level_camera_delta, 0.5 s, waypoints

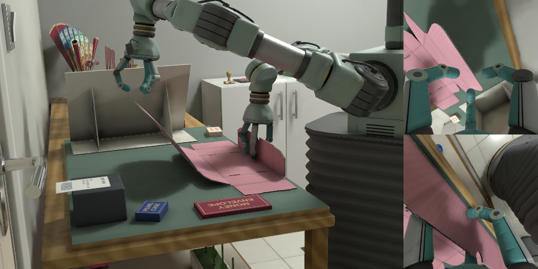R 148 409 1494, -9 99 -6, 68 1 -73, 29, tips 0 -34 145, 0 -1 137, -28 16 148. L -180 195 1375, -16 99 -5, -95 -16 -26, 45, tips 0 30 133, 26 -15 133, -27 -15 132. Base. Camera 439, -1 23 97, 100 4 0

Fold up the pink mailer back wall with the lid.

R499510503503501499498t500503499i495499497m502490500 L503548508503500493499t500500500i500500500m500500500 B500500500
